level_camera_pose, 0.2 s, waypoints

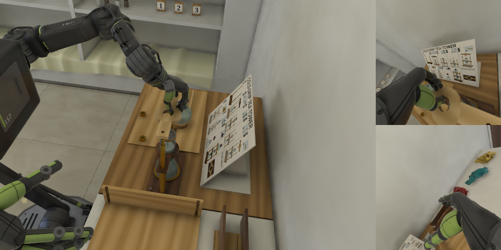R -154 393 246, 73 29 63, 54 33 -78, 96, tips 15 -12 123, 21 106 124, 4 106 125, -13 107 122, -28 104 102. L 2 594 714, 2 100 -1, -80 1 -61, 15, tips 15 -30 125, 23 -60 126, 6 -61 125, -10 -43 56, -22 -42 51. Base. Camera 1699, 5 68 73, 100 -7 0
R461598311573529563554533422096t500500500i500500500m500500500r500500500l500500500 L500648428502600499420501439015t500500500i500500500m500500500r500500500l500500500 B500500500

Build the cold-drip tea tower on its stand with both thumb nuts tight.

R461598311573529562554533422096 L501649429502600499420501439000t503477491i497517493m500507497r500501500
